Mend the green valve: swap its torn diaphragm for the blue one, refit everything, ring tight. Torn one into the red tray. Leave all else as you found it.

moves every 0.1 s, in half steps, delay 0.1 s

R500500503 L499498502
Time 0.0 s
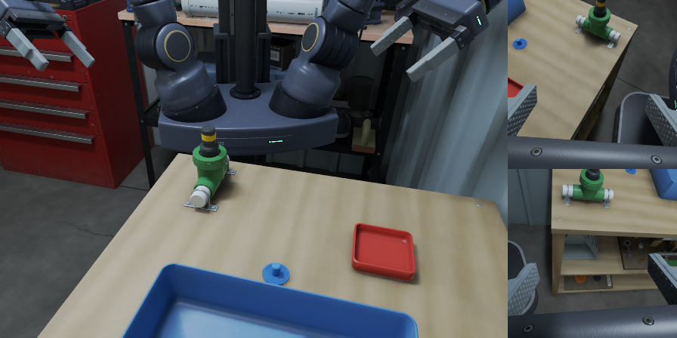C535 R419562420568563462474472408110e429491492 L556553405425565484479500598110e579495487

R508498499502500504500 L496500502498500496500
R523498492505502506500 L489502502494500491500
R544496483511502513500 L479504502490502483500
R567494472515504520500 L469508502486502475500
R582494465519504528500 L464510502485502470500
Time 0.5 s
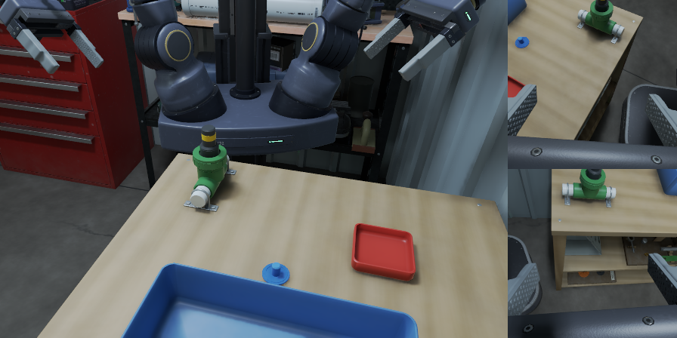C535 R426562417563570465475476406110e431490495 L552554405432570481480507598110e578494490

R587494464521504530500 L462512502483502468500
R587492464519506528500 L463514500484502467500
R589494461521506530500 L463514500486504465500
R589496461521506530500 L463514500486504465500
R588498462519506528500 L464516502487504466500
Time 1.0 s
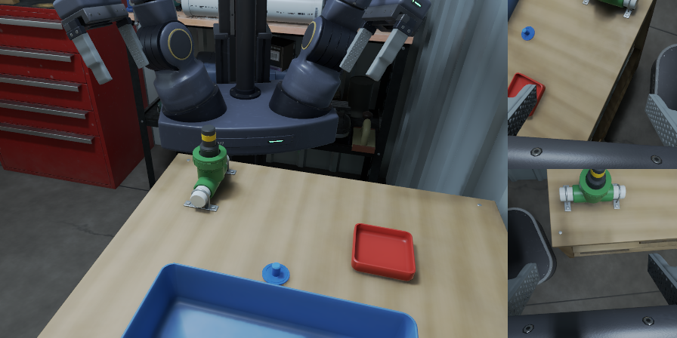C535 R452561406536591480476489404110e427491494 L541559404458586470490528595110e576493498

R590498463519508528500 L463518503490506466500
R589498461519508528500 L466522503490506466500
R585502460516508529500 L472526502490506466500
R583510463515508528500 L477530501493506465500
R565518475513506524500 L486528502495504472500
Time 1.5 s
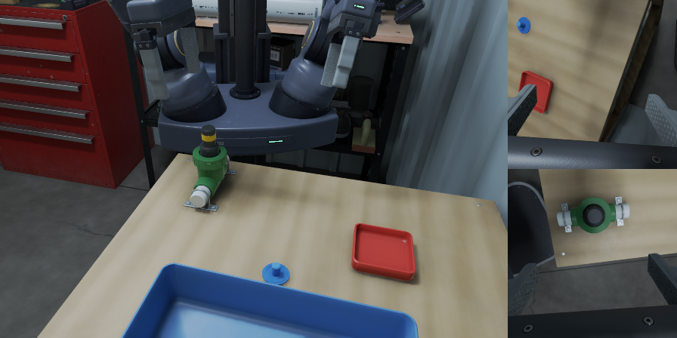C535 R474561396511599494472498404110e413499461 L533564404483592464504537593110e576493495

R542522486509504519500 L495522504497504480500
R518516496503502510500 L499510504496516482500
R504506501 L500504503497536480500
R499502502500500500500 L499500502496560475500
R499500502 L500498500494580467500
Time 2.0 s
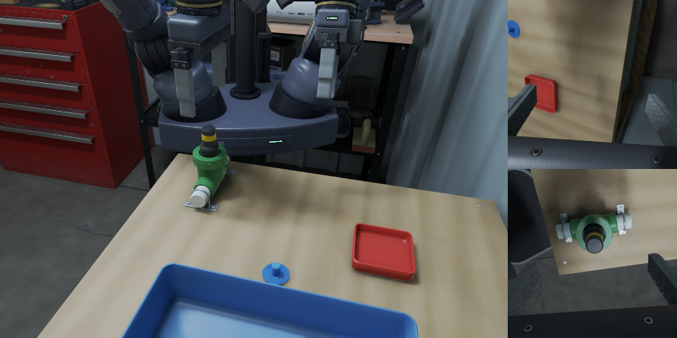C535 R482565393500600500470500405110e420505442 L532569405495592462530538587110e575493490

L500498503495592462500
L500500503495594462500
L499500502493596461500
L499498502493596461500
L500498503493594461500
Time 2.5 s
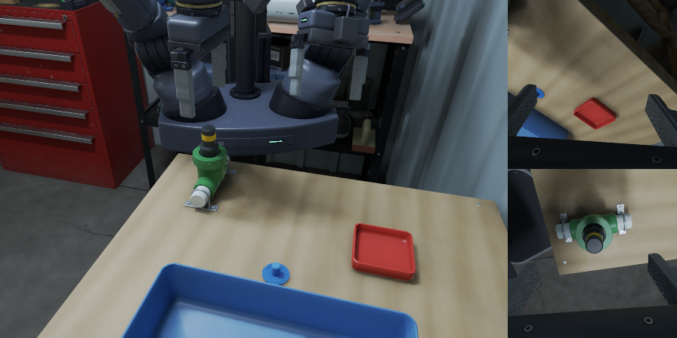C535 R482565393500600500470500405110e421505442 L532569404494592462595517526110e576493490

L500498503493594461500
L500498503495596459500
L502500501495594459500
L500500500493596461500
L499498502493596461500
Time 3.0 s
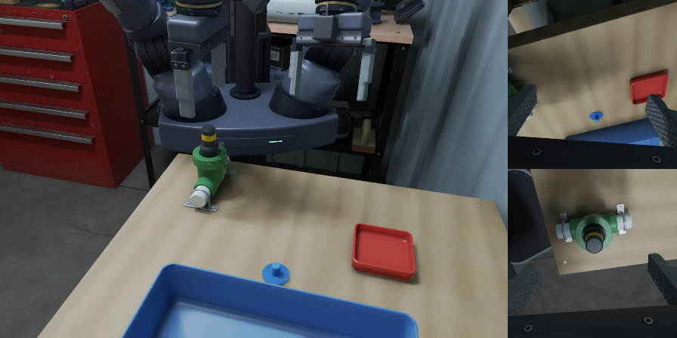C535 R482565393500600500470500405110e420505442 L532569404495592462578480441110e576493490

L500498503493594461500
L500498503493594461500
L499498502493594461500
L499498502495596459500
L500500503495596459500
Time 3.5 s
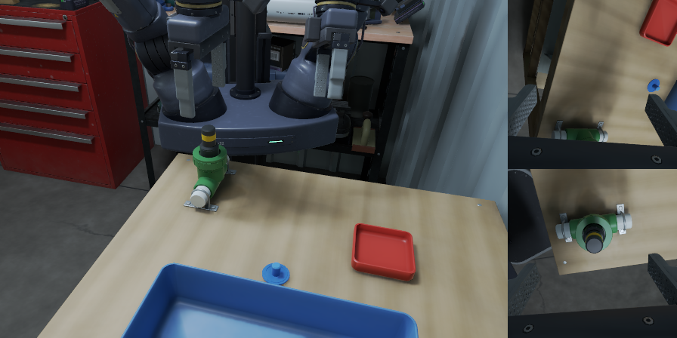C535 R482565393500600500470500405110e420505442 L532569404495592462492462408110e576493490

L500500503493594461500
L500498503493598461500
L499498502493596461500
L500498500493596461500
L499500502493596461500
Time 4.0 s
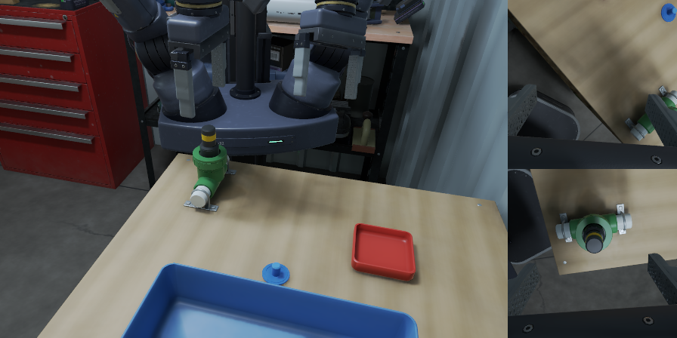C535 R482565393500600500470500405110e420505442 L532569404495592462413477457110e577493490

L500500503494582467500
L500498503496562475500
L499498502497538483500
hold
L499500502501504498500
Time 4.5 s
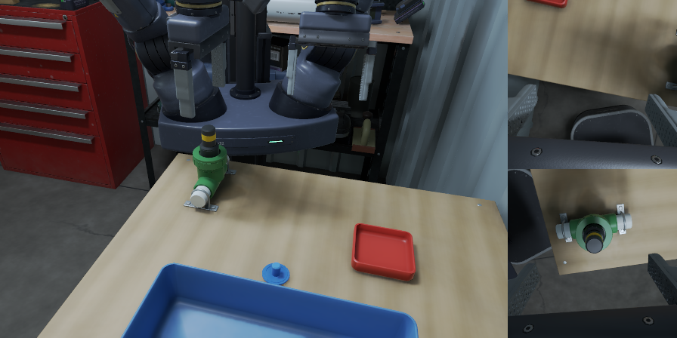C535 R482565393500600500470500405110e420505442 L532569404495592462401500513110e577493490

L500498503
hold
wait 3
R500496503 L499498504
R499496504
hold
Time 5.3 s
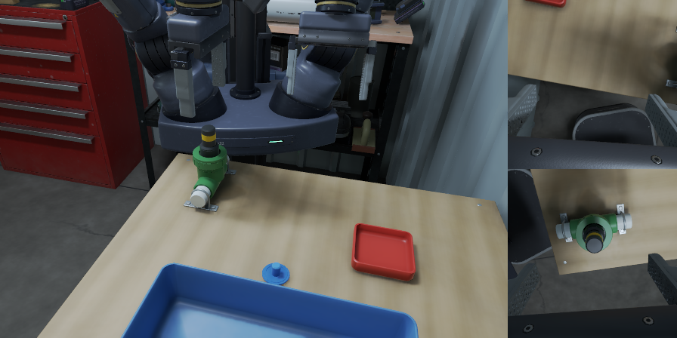C535 R482565393500600500470500405110e420505442 L532569405495593463401500514110e577493489

R499500502
hold
R500502500500500500466
R502512501500502500500
R502526501500504500500
R503548500500506500500e496512485
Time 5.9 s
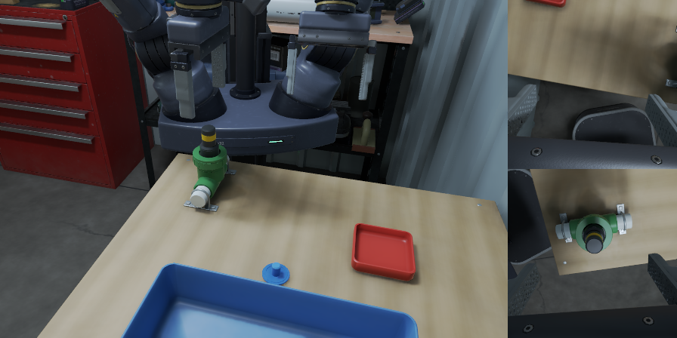C535 R482566393500600500469500405110e420505442 L532568405495593463401500514110e577493490

R502566497500508500500e496516478
R502576497500510500500e497518476
R504578498498510499500
R503568500498508499500e506508485
R500552503500506500500e513500492
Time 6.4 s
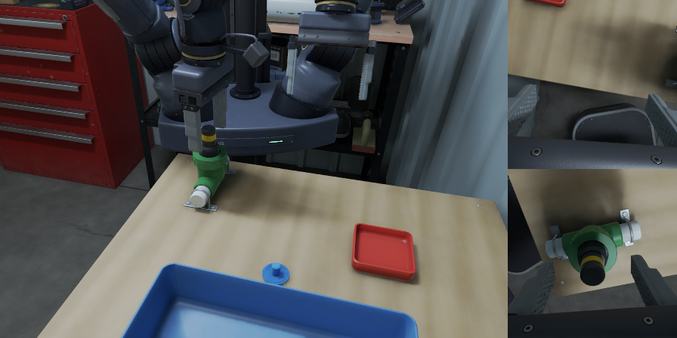C535 R483586392500600500461500408076e421509436 L532569405495593463401500514110e577493490

R500536503500504500500e512498497
R500524503e510498497
R499510502500502500500e506498499
hold
hold
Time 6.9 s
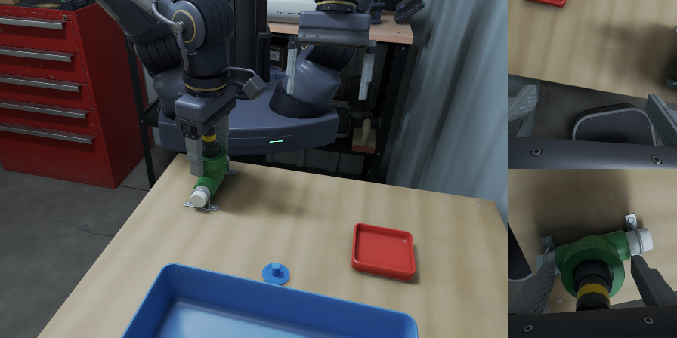C535 R483594392500600500458500409076e423509435 L532568405495593463401500514110e577493490

R500498500498500499460
R500498500498500499460
R500498503500500500460
hold
R499500502500500500460
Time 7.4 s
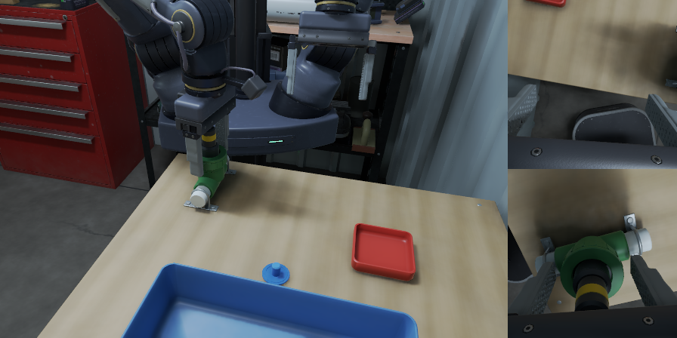C535 R483593392500600500458500409068e423509435 L532568405495593463401500514110e577493490

R500500503500500500460
R499500502500500500490
R499500502500492500490
R499500502500478500490
R499500502500458500500
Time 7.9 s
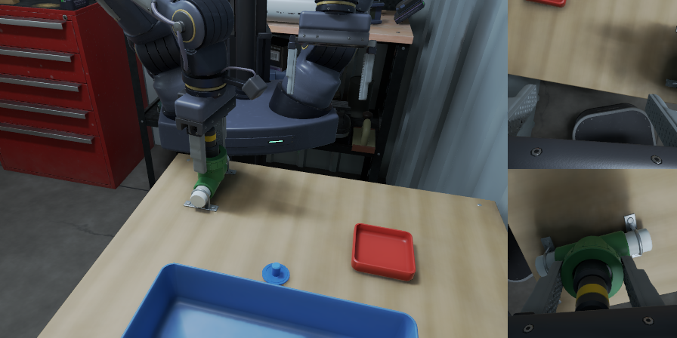C535 R483593392500600500460500408056e423509435 L532568405495593463401500514110e577493490

R499500502500438500500
R499500502500418500500e484520484
R499500502500404500500
R499500502500392500500
R499500502500388500500e482526480
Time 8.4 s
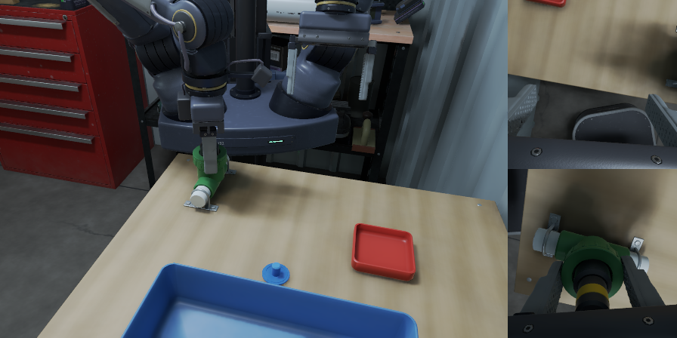C535 R483593392500600500523500403056e420512433 L532569405495593463401500514110e577493490

R499500502500390500500
R499500502499394502500e484530481
R500500500499392502500
R500500500500388500500e485530480
R500500500500390500500
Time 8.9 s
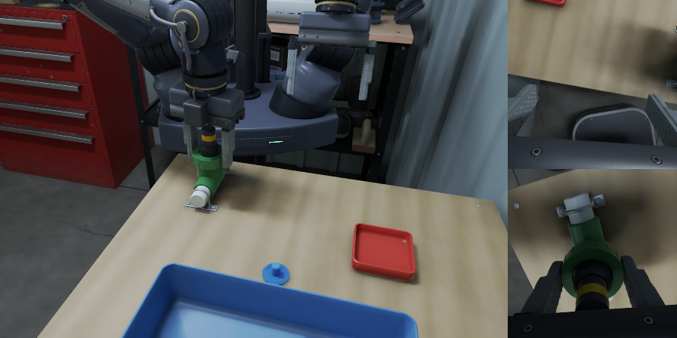C535 R483593392500600500595500469056e415519428 L532569405495593463401500514110e577494490

R500500500500390500500e485534480
R500500500500390500500
R500500500500390500500e488536479
R500500500500390500500
R500500500500392500500e491534481
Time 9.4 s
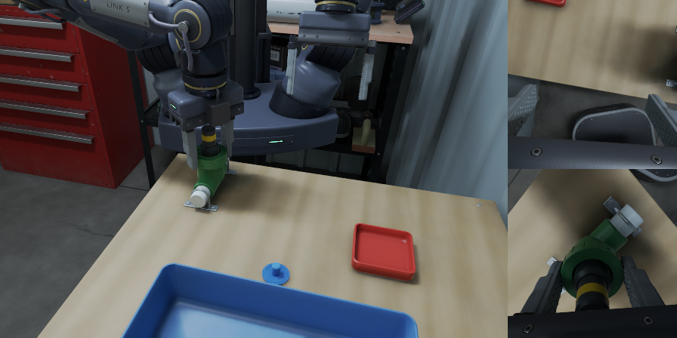C535 R483593392500600500575500567056e411527423 L532568405495593463401500514110e577494490

R500500500500392500500e491538481
R500500500500392500500
R500500500500392500500e493536483
R502500501498392499500
R502500501498390499500e497536483
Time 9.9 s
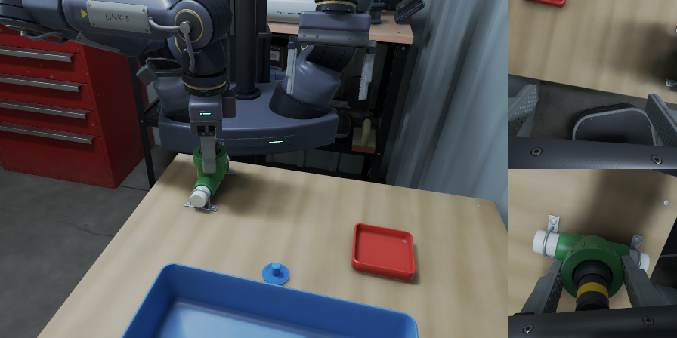C535 R483593392500600500472500596056e409538418 L532568405495593463401500514110e577494490

R502500501498390499500
R500500503498390499500e499536484
R500500503498392499500
R500500503500392500500e498504499
R500500503500390500500
